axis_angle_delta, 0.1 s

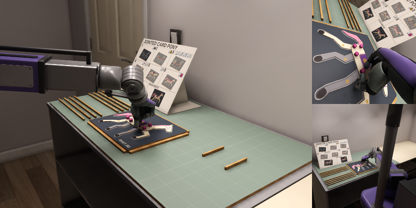R 677 -105 31, 1 0 -100, 61 79 0, 7, tips 18 29 104, 18 66 105, 6 36 85, -9 31 74, -18 31 67. Base. Camera 324 -1017 452, 39 86 -33, 91 -42 0

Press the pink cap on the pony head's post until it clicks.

position: 0.0 0.1 1.9; rotation: 0.45 0.86 0.23 0.1; gripper: 0.7; thumb: 0.0 0.0 0.0; index: -0.1 0.0 0.0; middle: 0.0 0.1 0.1; ring: 0.0 0.1 0.3; little: 0.0 0.1 0.2
